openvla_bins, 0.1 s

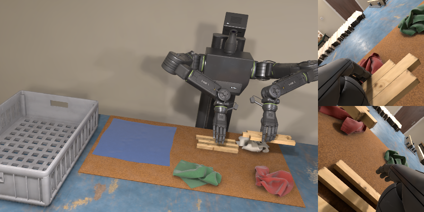R 297 151 1573, -10 90 41, -8 41 -91, 81, tips 12 -27 93, 18 105 94, 3 105 95, -11 105 93, -25 102 74. L 471 135 1462, -10 90 42, 11 -41 91, 56, tips 13 -6 105, 17 -76 108, 3 -73 106, -10 -73 102, -23 -75 92. Base. Camera 807, 10 -90 -41

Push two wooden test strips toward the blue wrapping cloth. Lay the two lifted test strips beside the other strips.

127 133 130 128 128 128 255 128 128 128 128 128 128 128 128 128 128 128 128 128 128 128 128 128 128 128 128 128 129 128 128 128 128 128 128 128 128 128 128 128 128 128 128 128 128 128 128
